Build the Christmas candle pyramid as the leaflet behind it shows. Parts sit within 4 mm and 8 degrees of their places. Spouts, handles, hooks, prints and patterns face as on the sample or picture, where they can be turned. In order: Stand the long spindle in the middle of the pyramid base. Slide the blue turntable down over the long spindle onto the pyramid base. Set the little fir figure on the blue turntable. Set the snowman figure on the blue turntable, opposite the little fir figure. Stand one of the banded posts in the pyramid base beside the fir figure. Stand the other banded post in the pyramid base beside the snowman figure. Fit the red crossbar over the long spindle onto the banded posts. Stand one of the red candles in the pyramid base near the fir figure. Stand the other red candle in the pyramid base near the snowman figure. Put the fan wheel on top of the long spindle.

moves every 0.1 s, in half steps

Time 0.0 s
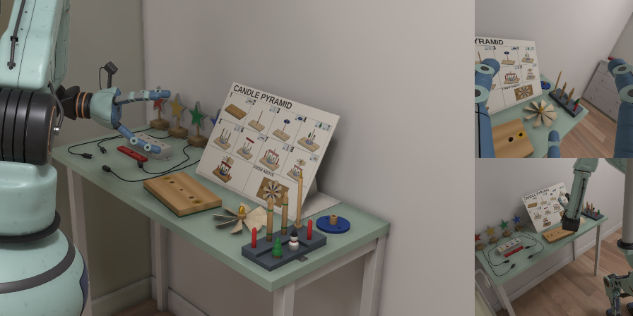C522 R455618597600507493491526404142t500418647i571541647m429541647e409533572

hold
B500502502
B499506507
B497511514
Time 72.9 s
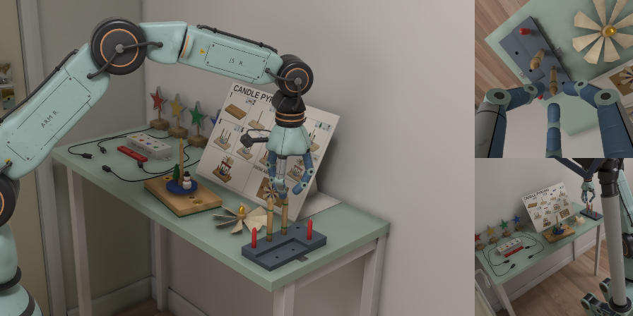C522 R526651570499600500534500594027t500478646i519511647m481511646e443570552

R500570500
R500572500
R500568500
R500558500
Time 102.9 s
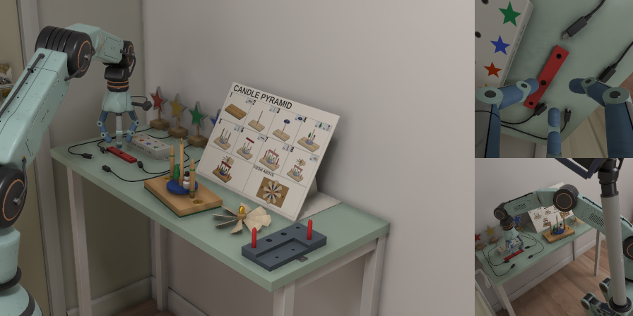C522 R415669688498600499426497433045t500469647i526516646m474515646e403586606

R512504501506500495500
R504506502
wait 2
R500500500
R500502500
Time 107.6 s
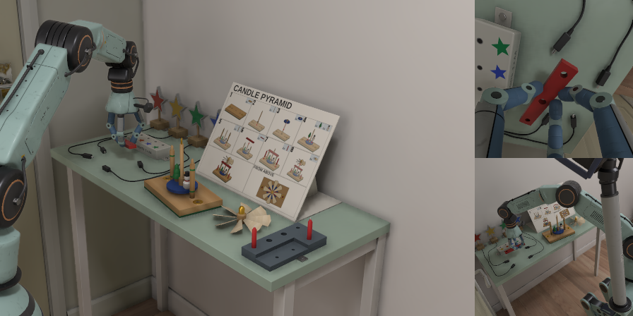C522 R419668685500600499414499449017t500476646i510509644m491508643e405581602

R518480478500536498500
R518482478500536500500
R518480478498536500500
R518480480498536498500
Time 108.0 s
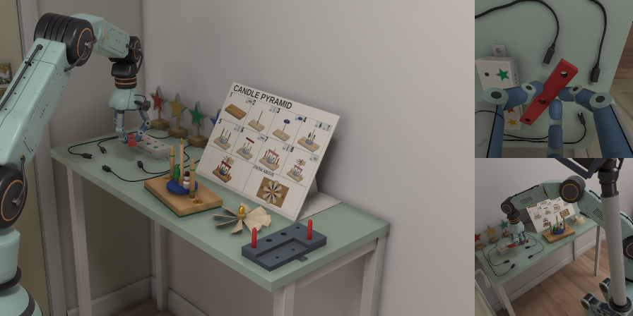C522 R424663679500600498402500478017t500476646i510509644m491508643e406577598

R518480478498536498500
R518480478498536498500
R520480478500536498500m502494498
R518482478500536498500
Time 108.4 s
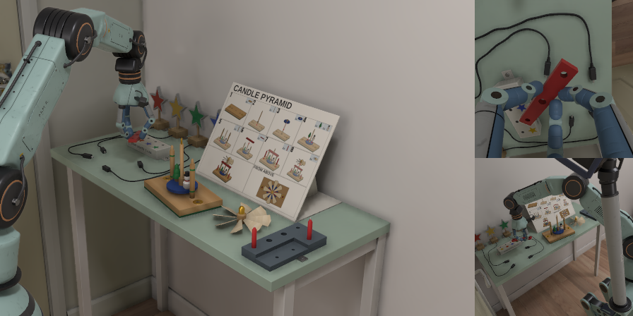C522 R428659674501600497400501505017t500476646i510509644m491508643e407573594

R518480478498536498500i495491496
R518480478498536498500
R518480478500536498500
R518480478500536498500
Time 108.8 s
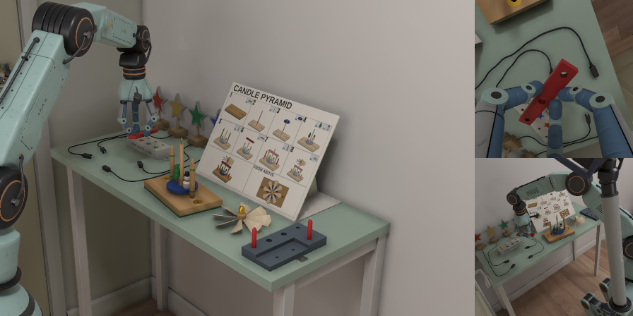C522 R431655670502600496405503530017t500476646i509509644m490508643e408570590

R518480478500536498500
R518480478500536498500
R518480478498536498500
R518480478498536498500
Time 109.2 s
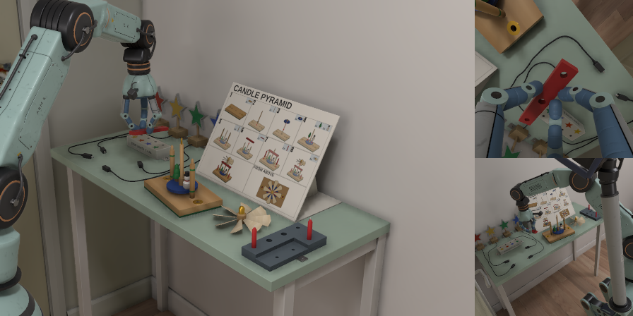C522 R436650664502600495419505558017t500476646i509509644m490508643e409567586

R518482480500536498500
R518480478500536498500
R518480478500536498500
R518480478500536496500
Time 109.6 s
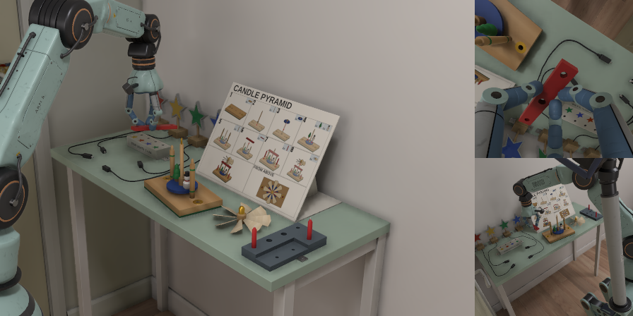C522 R439646660502600495435506576017t500476646i509509644m490508643e409564583

R518480478500536496500
R518480478500536498500
R518482478500536498500i496490496
R518482478500536496500
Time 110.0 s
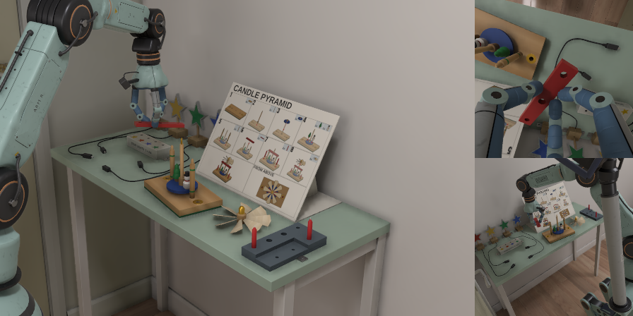C522 R443642655503600494459507591017t500476646i509509644m490508643e410562579

R518482478500536496500
R518484478500536498500
R520484478500536498500
R518484478500534496500
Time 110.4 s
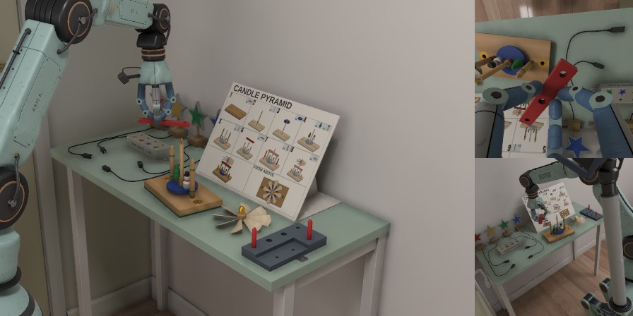C522 R448638650503600493489508599017t500475646i510509644m491508643e410560576

R518484478500536496500
R518486478500536496500
R518488478500536496500
R520488478500536496500
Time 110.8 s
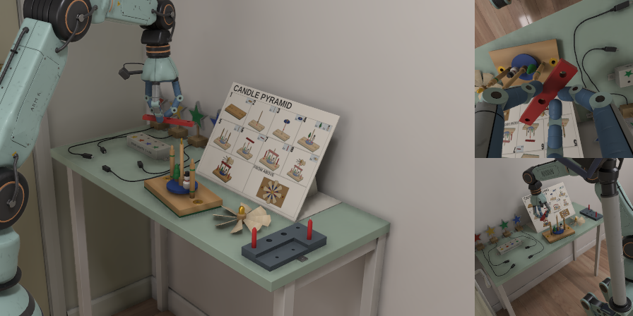C522 R452635645504600492517508598017t500475646i510509644m491508643e410559573

R520488478500536496500
R518490478502536496500t500512495m501494498
R518492476502536496500
R520496476500534496500
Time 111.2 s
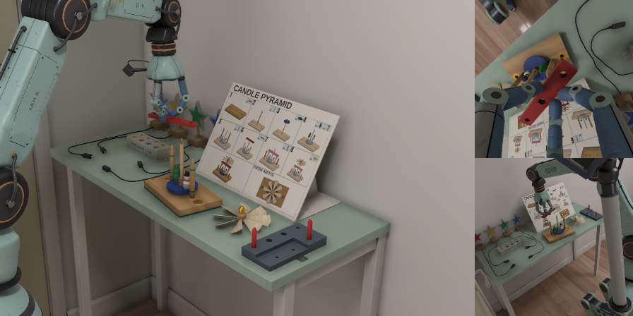C522 R456633641505599491540506591017t500475646i510509644m491508643e411557570

R520498476500536496500
R520498476500536496500
R520498476502536496500
R520500476501536494500
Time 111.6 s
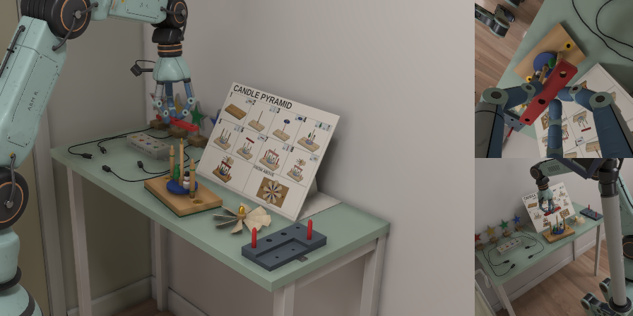C522 R461632634505599490567504574017t500475646i510509644m491508643e411556568

R520502478500534496500
R516512482500528496500
R513522487500520496500
R505524491500512498500
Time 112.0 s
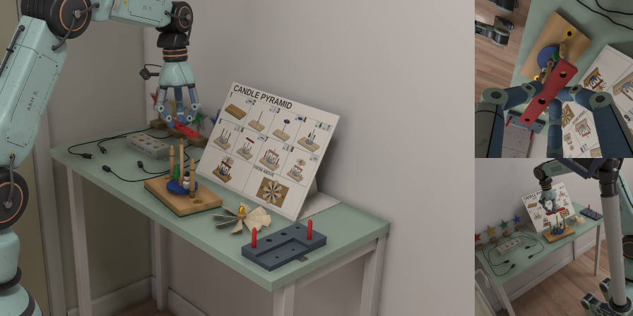C522 R464635630506599489581502558017t500475646i510509644m491508643e412556567

R502522498
R500512500
R500504500
hold
Rm500494499
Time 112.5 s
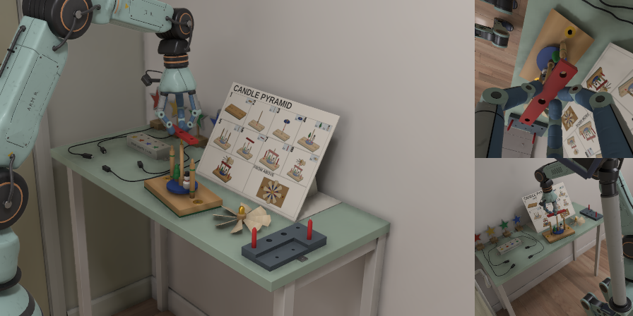C522 R464638630506599488582502557017t500475646i510509644m491508643e412556567

R500500500
R500504500
R500510500
R500516500
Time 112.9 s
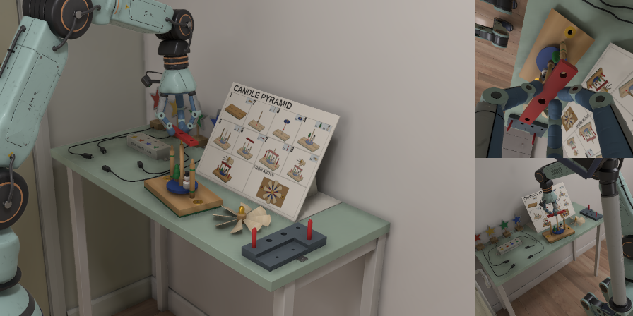C522 R464639630506599489582502557017t500475646i510509644m490508643e412556567

R500518500
R500520500
R500518500
R500514500
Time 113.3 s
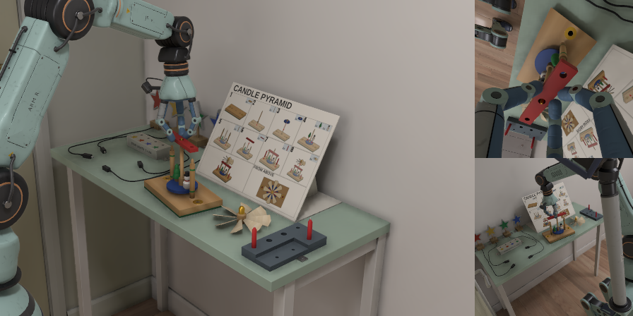C522 R464642630506599489582502557017t500475646i510509644m490508643e413557568

R500508500
R500504500
hold
hold
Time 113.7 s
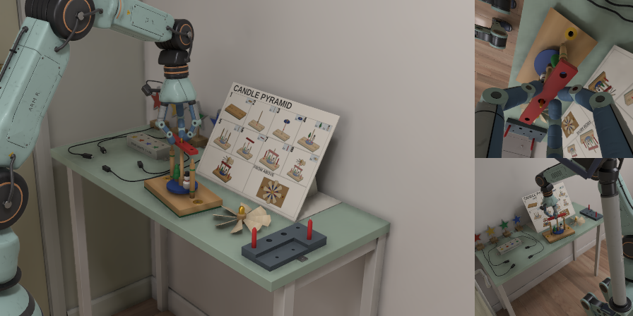C522 R464644630506599488582502557017t500475646i510509644m490508643e413557568

R500508500500500498500
R500516500
R498520500498498498500
R498520500
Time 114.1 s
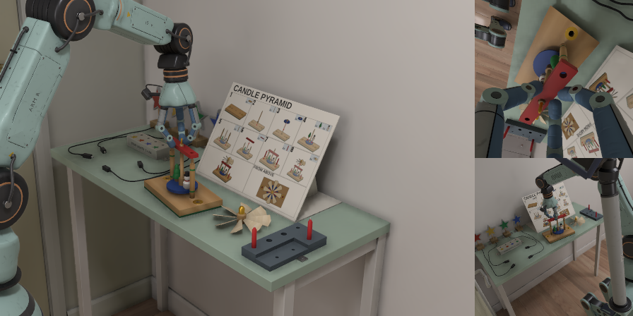C522 R464646630507599488582501557017t500475646i510509644m490508643e413557569

R500518502500498498500
R502514500
R500508500i497490496
hold
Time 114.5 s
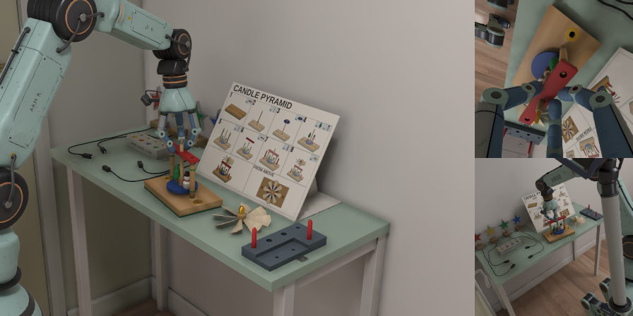C522 R464650630508599488581500558017t500475646i510509644m490508643e414558570

hold
hold
R500500498502502500500
R500502498t500510497i497494498m500496499
R500502498500502500500t500503499i499498499m500498500
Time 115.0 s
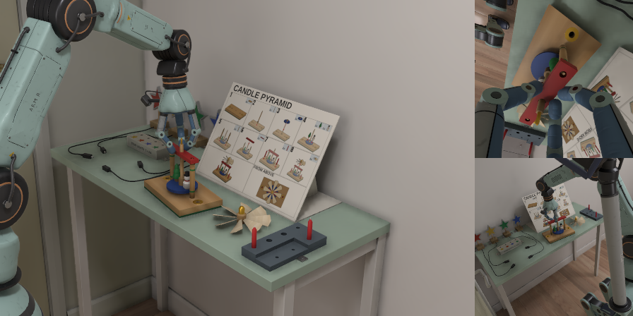C522 R464650630508599489582500557018t500475646i510509644m490508643e413558569

Rt500499500i501501500m499501500
Rt500497500i503501500m497502500
Rt500495500i504502500m495503501
Rt500483499i522510501m479510502
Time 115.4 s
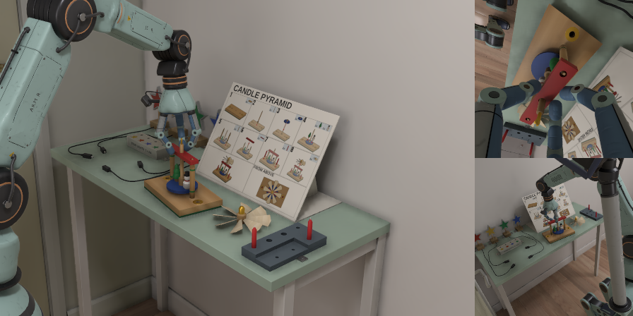C522 R464651630508599488582500557024t500472647i512511645m488509643e413558569

Rt500487500i525511501m479510503
Rt500493500i518508501m483508502
Ri508503501m491504501
hold
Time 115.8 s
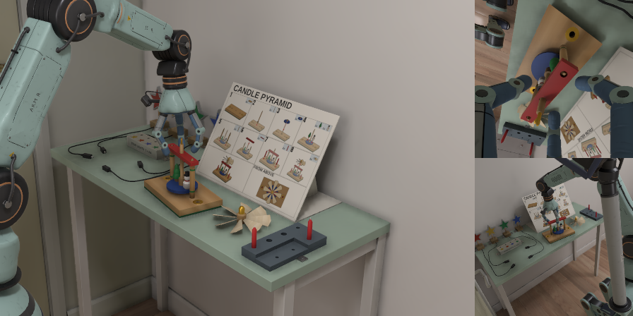C522 R464650630508599488582500557061t500460647i534520646m468519646e413558569

R500498500
R500490500
R498482498
R495482490504502504500
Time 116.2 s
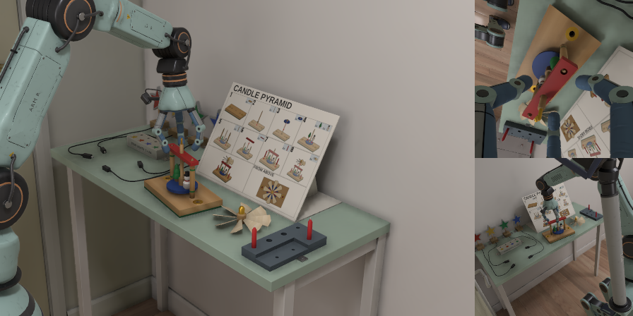C522 R464648630508599488582500557063t500460647i534520647m467519646e413557569

R494484483509504505500
R491490475511504507500
R489498469513504509500
R489504473513504507500
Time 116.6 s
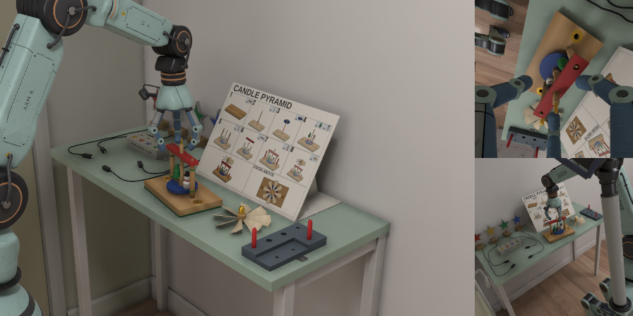C522 R462646625503600496584500554063t500460647i534520647m467519646e410553562

R492508479509502505500
R497514488504500504500
R500516496
R500518500
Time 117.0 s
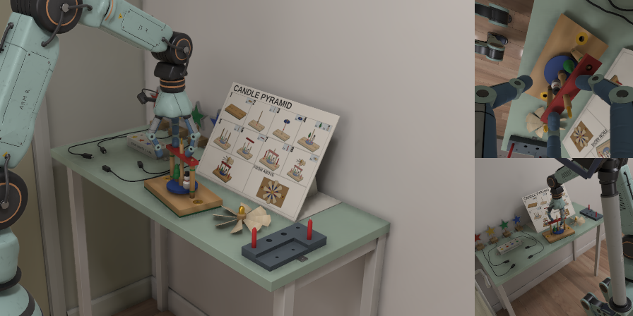C522 R461649622500600501584499554063t500460647i534520647m467519646e409552559

R500518500
R500520500m499501501
R498524500
R498524500
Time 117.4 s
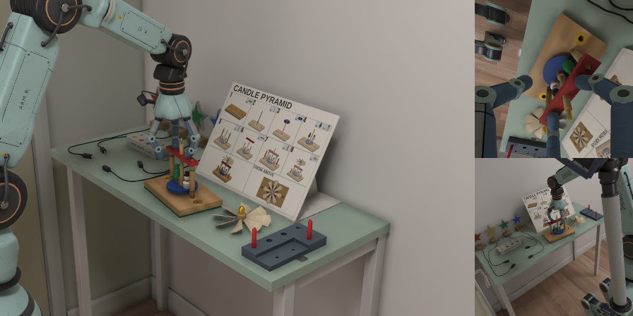C522 R461650622502600502584498554062t500460647i535519646m466518645e409552560

hold
Rm499503502
hold
R500522500m499504503
R500512500498500502500i499501502m498504503
R500504500500500500500
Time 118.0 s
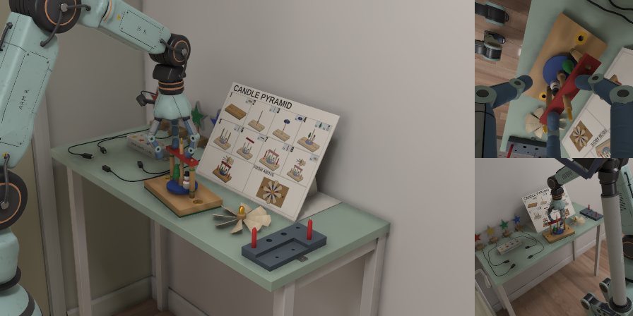C522 R461649622503600502584497554062t500460647i534519646m467519646e409552559

R502500500i499501502m498504503
R502500500i500501501m498504502
R502500502
R500498502i500500499
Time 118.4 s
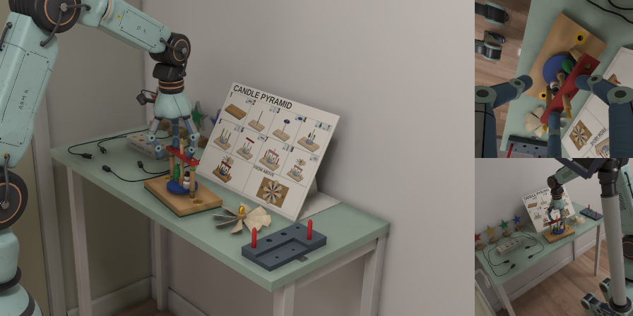C522 R461649622502600502584497554063t500460647i534520648m466521648e409552559

R500496500m498502500
R502494500m499500499
R506488499m500498499
R510482497m501498499
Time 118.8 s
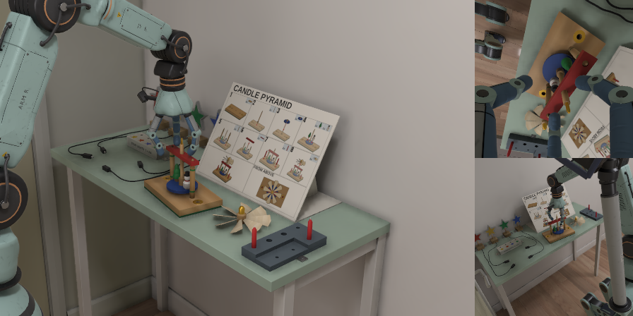C522 R462647622502600502584497554064t500460647i534520647m465522648e409552559

R518470496m501498499
R525458493t500506500i495496500m506496499
R536460480502496498500t500512500i489493500m511493500
R544468463502490496500t500513500m511494500
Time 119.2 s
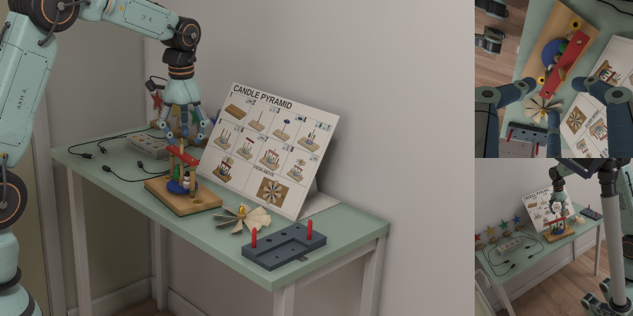C522 R468639620503600503584496555053t500466647i530517647m470518647e409551557

R548488441503484492500t500511500i490494500m511494500
R550510422505478489500t500504499i495497498m505497498
R550520416505476489500t500503500i496498500m504497500
R550522416503478490500t500504499i495497498m505497498
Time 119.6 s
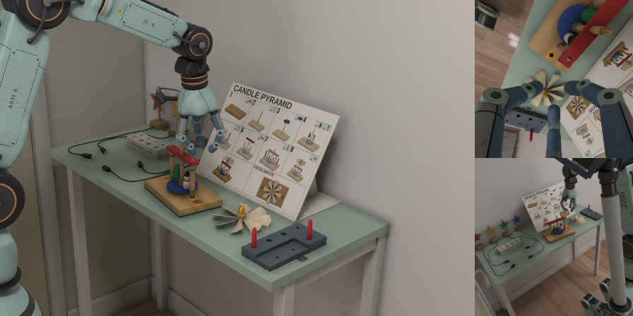C522 R480641602509599508573488568032t500476647i521512646m479512646e407549552

R548522419503478488500t500502500i499499500m501499500
R548522421503478488500t500504498i495497498m505497498
R544520423501478488500t500499500i501501501m499501501
R545520425501478488500
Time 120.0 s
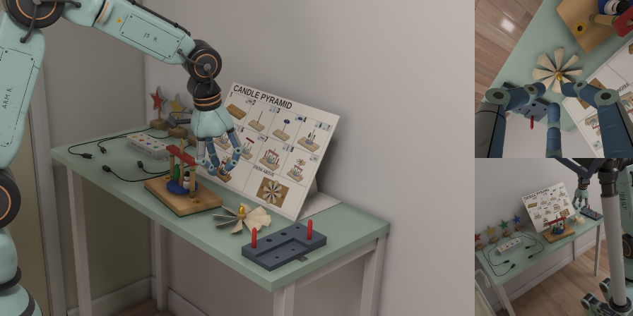C522 R491645585516598512559481579026t500479646i518510646m482510646e406548548

R545520427499480488500t500498501
R545520427499480486500
R541518429499480486500
R541518427497482486500
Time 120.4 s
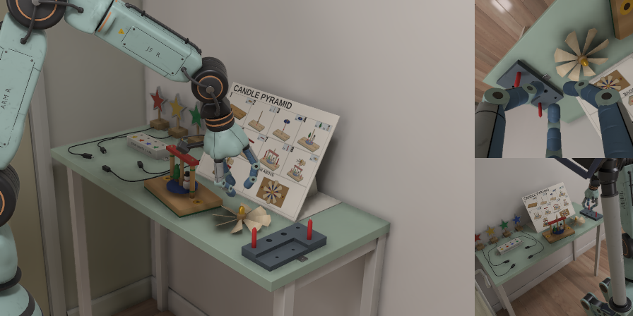C522 R500649569523596515544476586029t500477646i519511647m481511647e409548547

R541520429495482486500
R540522436495482486500
R531528449495486488500
R519536468495492492500
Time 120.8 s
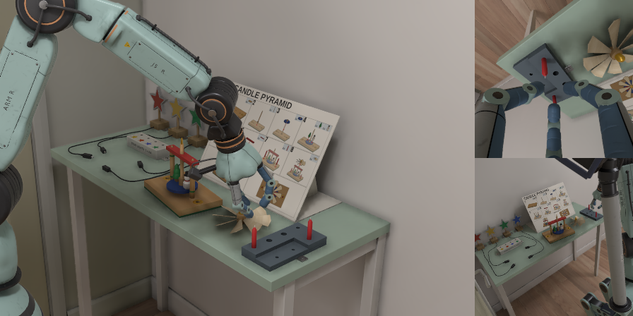C522 R508655556529594516531475592029t500477646i519511647m481511647e414550545

R510532483
R502524496
hold
hold
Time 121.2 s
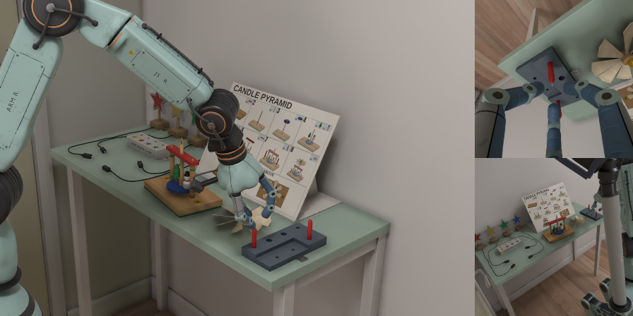C522 R509659555530594515531476592029t500477646i519511647m481511647e417551545

R500500500
hold
R500502500
R500508500500500498500
R500518500
R500530500
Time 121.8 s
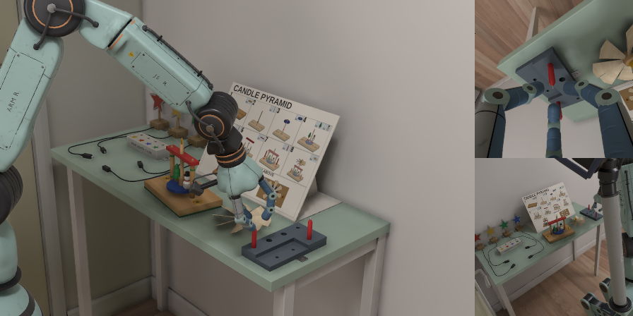C522 R509661555531594515530475592029t500477646i519511647m481511647e418552545

R502538500500498500500
R500532500
R500522500
R500510500
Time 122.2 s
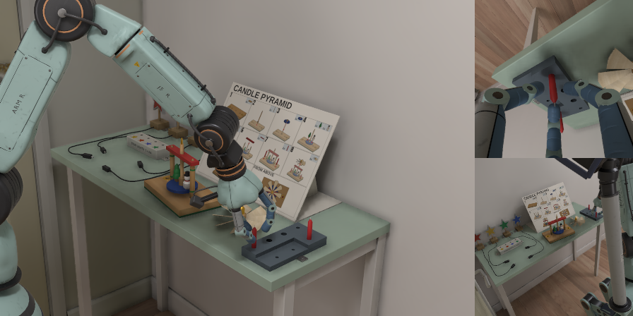C522 R509668555531594515530475592029t500477646i519511647m481511647e422554546

hold
R500500500
Rt500504500i496497500m504497500
hold
Rt500504500i496497500m504497500
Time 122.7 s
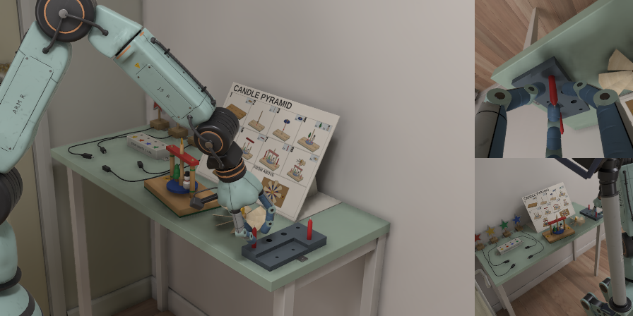C522 R509669555531594515530475592023t500480646i517510647m483510647e422554546

Rt500504500i496497500m505497500
Rt500504500i496498500m505498500
Rt500504500i495498500m505497500
Rt500504500i495498500m505497500
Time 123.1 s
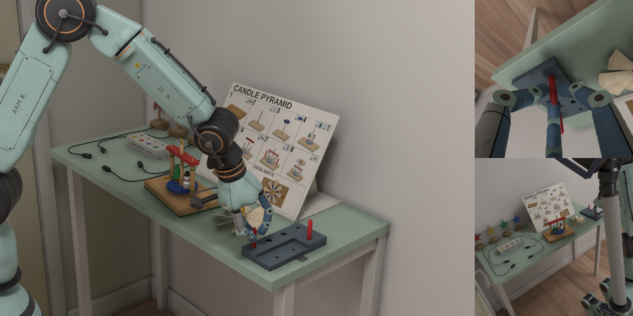C522 R509668555531594515530475592013t500485646i513507647m488507647e422554546

Rt500504500i495497500m505497500
Rt500504501i495497500m505497500
Rt500503499i495497497m505497497
Rt500509495i487492491m513493491
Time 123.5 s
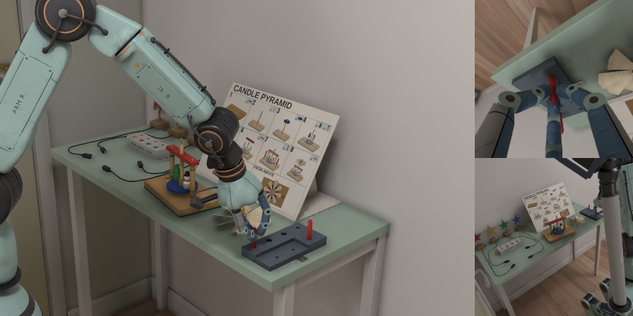C522 R509668555531594515530475592007t500487648i510506648m491505648e422554546

Rt500515490i480488485m520488484
R500498500t500516490i479488485m521488485
R500490500m520489486
R500482500
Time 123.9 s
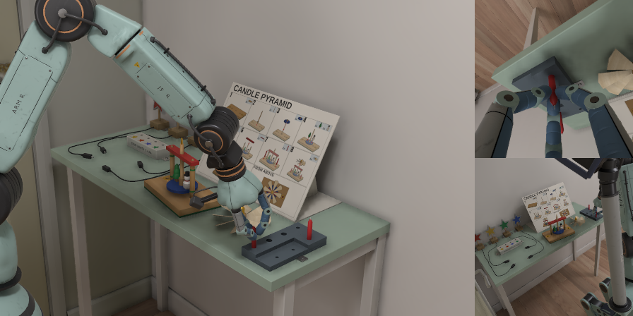C522 R509668555531594515530475592004t500488646i508506646m492504646e422553546

R500472500
R500464500i481487485
R500468500
R500478502
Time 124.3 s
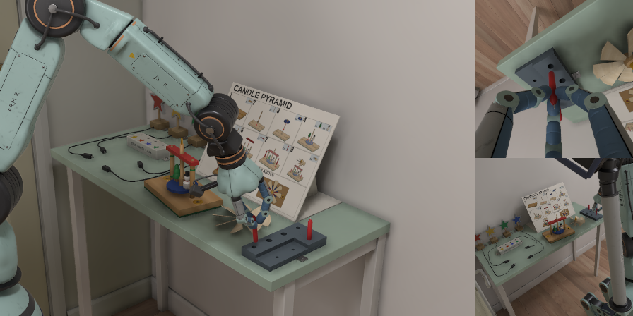C522 R509661555531594515530475592004t500488646i508506646m492504646e418552545

R500488500
R500496500
hold
hold
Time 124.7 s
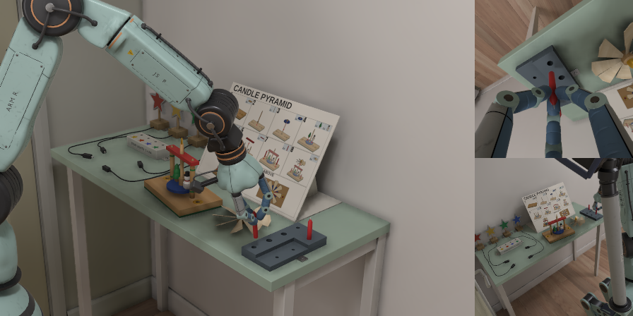C522 R509659555531594515530475592004t500488646i508506646m492504646e417551545

R493498509
R486494520
R475490533
R465488546498500502500
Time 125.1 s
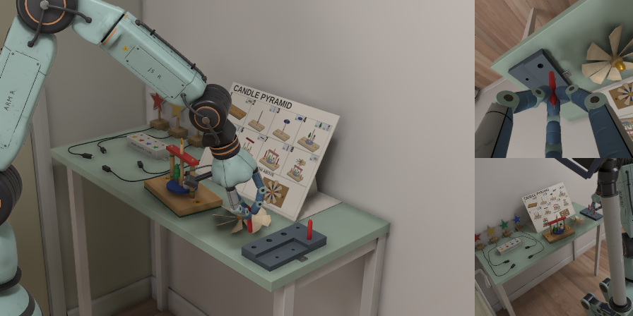C522 R505658560531594515530476592004t500488646i508506646m492504646e414550546

R452482561498498502500
R445478570500498502500i482486486m519490487
R440476577500498504500
R440476581500498504500
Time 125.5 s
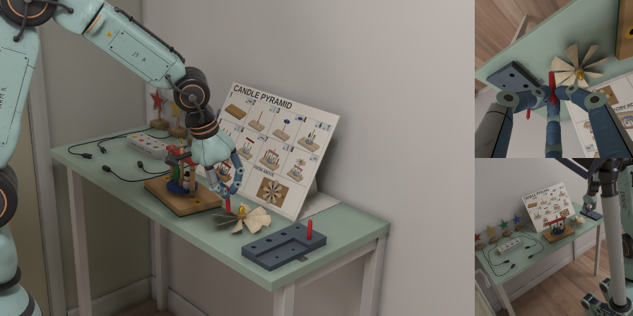C522 R493653576529595514529477593004t500488646i508505646m492504646e405547547

R440478581500498504500
R440476579500498504500
R438476579
R440476581500498502500
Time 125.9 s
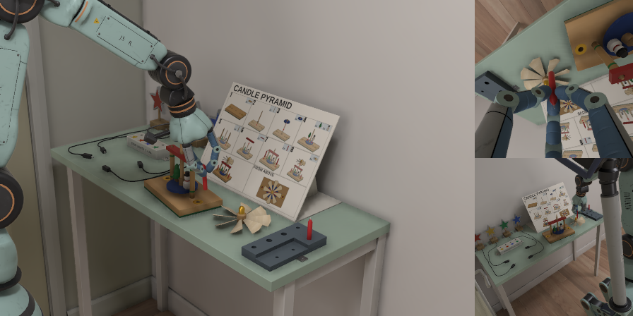C522 R481648591528595514529478593004t500488646i509505646m492504646e398545545

R440478581500496504500
R440476579
R440476579500498504500
R440478579
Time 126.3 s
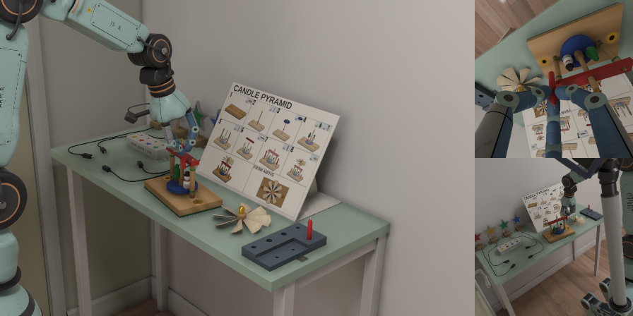C522 R466642611526596514527479594004t500488646i509505646m492504646e396545544

R440480579498498504500
R442480578
R444486580500498504500
R452500579500498504500
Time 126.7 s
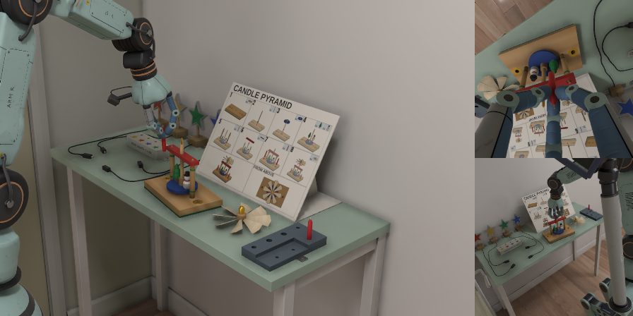C522 R453639629524596513527481595004t500488646i509505646m492504646e399546548

R469524572500498504500
R488548562
R509564543500498502500
R521572526
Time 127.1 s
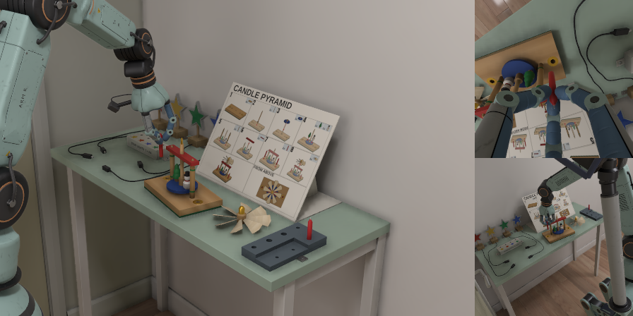C522 R451650640522597512526482595004t500488646i509505646m492504646e404550560

R522570514
R515562509t500516491i482485486m519491487
R507542505
R502528502
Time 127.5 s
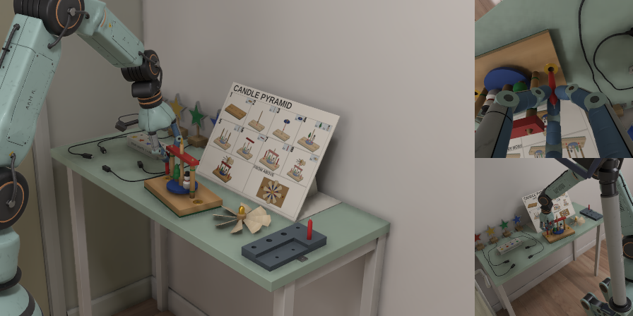C522 R454662642522597512526482595004t500488646i509505646m493504646e408555567

R500512498
hold
R500500500
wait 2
R500502500500498502500
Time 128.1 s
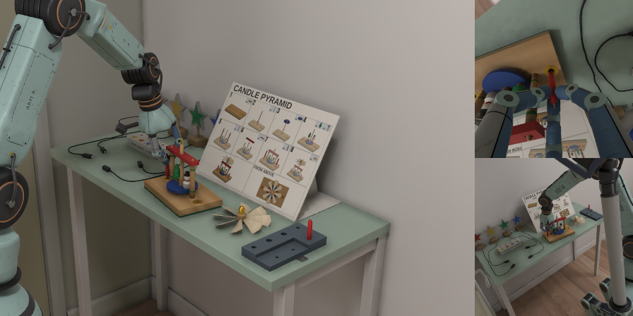C522 R454663642522597513526482595004t500488646i509505646m493504646e408555568

R502506502
R502508502500500504500
R502510500
R500510500
